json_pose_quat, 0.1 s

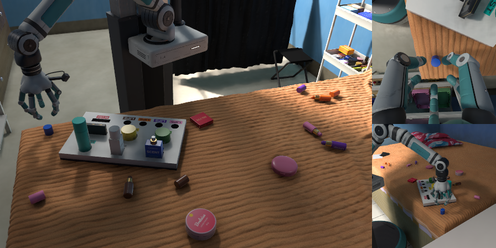R 209 -593 748, 0 1 -100, 21 -98 -1, 63, tips 0 -39 146, 38 -12 147, 23 31 146, -23 32 147, -37 -12 146. Base. Camera 1283 -781 1398, -64 49 -59, 61 80 1
{"arm": {"position": [0.209, -0.593, 0.748], "rotation": [0.004, -0.995, -0.105, 0.000], "gripper": 0.063, "thumb": [0.000, -0.039, 0.146], "index": [0.038, -0.012, 0.147], "middle": [0.023, 0.031, 0.146], "ring": [-0.023, 0.032, 0.147], "little": [-0.037, -0.012, 0.146]}, "base": [0.000, 0.000, 0.000]}

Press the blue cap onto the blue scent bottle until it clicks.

{"arm": {"position": [0.211, -0.600, 0.724], "rotation": [-0.002, -0.995, -0.104, 0.000], "index": [0.038, -0.012, 0.146], "middle": [0.023, 0.032, 0.146], "ring": [-0.023, 0.032, 0.146], "little": [-0.038, -0.012, 0.146]}}
